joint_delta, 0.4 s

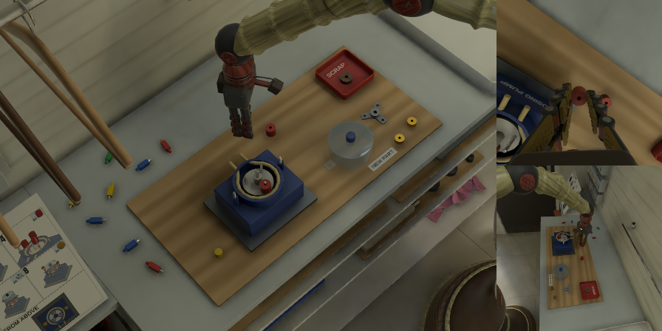R joints -21 55 21 57 0 47 -6, 731 266 109, 0 0 -100, 45 -89 0, 22. Torso joints 327. Camera -20 1000 1563, 39 -38 -84, -76 -64 -7

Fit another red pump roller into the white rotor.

R450411505561497529431493
